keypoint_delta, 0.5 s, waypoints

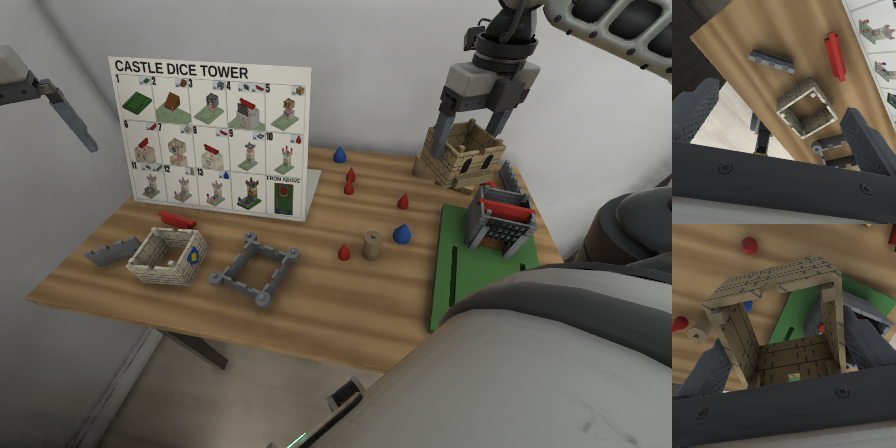R 215 234 385, 0 100 0, 96 0 28, 88. L -423 205 310, 0 100 0, 83 0 56, 110. Base. Head -34 49. Camera 424, 0 75 66, 100 0 0

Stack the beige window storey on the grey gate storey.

R561500459506500545492500454 L500500500 B500500500
